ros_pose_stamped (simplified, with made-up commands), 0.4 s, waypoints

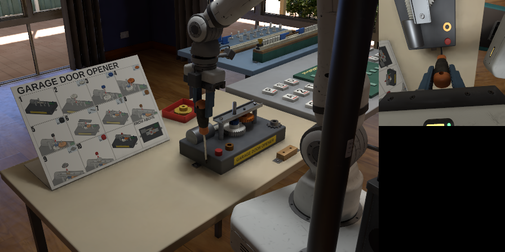R 396 134 193, 0 4 -100, -97 -25 -1, 32. Base. Camera -491 636 645, 80 -41 -44, -47 -88 -3
pose: {position: {x: 0.3959, y: 0.1338, z: 0.1932}, orientation: {x: -0.791, y: 0.611, z: 0.015, w: 0.015}}
gripper: {position: 0.0319}
base: {forward: 0.0000, left: 0.0000, turn_left: 0.000}

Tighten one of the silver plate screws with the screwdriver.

pose: {position: {x: 0.3992, y: 0.1230, z: 0.1932}, orientation: {x: -0.791, y: 0.611, z: -0.002, w: 0.001}}
gripper: {position: 0.0269}
